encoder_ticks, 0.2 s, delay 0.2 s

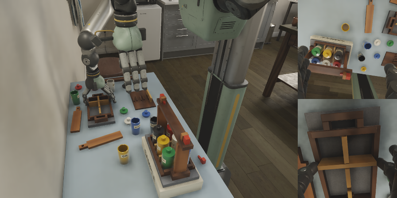R joints 80 13 -113 71 -64 0 -30, 556 -85 49, -2 0 -100, -100 2 2, 99, tips 0 -59 145, 23 78 145, 0 57 147, -23 78 145. L joints 138 47 -131 122 -71 24 -107, 455 265 364, 0 0 -100, 9 -100 0, 126, tips 0 76 145, 23 -74 147, 0 -74 147, -23 -74 147. Torso joints 836. Base. Camera 552 812 657, -23 -79 -57, -96 28 0
2957,2196,766,2852,1320,2043,1712,99,0,-59,145,23,78,145,0,57,147,-23,78,145,3618,2578,563,3434,1235,2326,828,126,0,76,145,23,-74,147,0,-74,147,-23,-74,147,836,0,0,2048

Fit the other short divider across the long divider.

2958,2197,767,2854,1319,2042,1713,102,0,-61,145,23,103,129,0,55,147,-23,103,129,3618,2578,563,3434,1235,2326,828,126,0,76,145,23,-74,147,0,-74,147,-23,-74,147,836,0,0,2048
